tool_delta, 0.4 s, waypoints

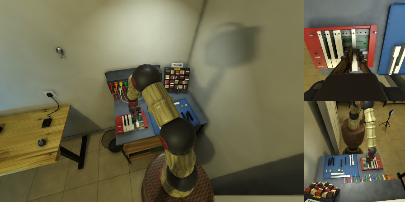R -139 887 552, 0 100 0, 97 0 26, 11. Base. Camera 963, 0 76 64, 100 0 0

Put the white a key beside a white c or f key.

R500500506500500499497 B500499500
